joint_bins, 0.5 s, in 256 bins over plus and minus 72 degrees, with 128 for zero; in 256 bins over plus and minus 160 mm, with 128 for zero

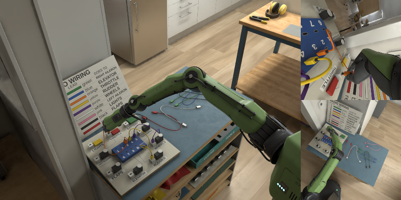R joints -42 104 67 7 69, 497 -698 952, 23 -55 -80, 96 29 7, 2, tips 14 35 124, 16 58 126, 7 45 62, -10 43 56. Torso joints 667. Base. Camera 687 246 1941, -31 -69 -66, -90 44 -4

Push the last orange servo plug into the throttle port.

122 133 127 126 132 0 128 128 128 128 128 128 128 128 128 128 128 128 128 128 128 128
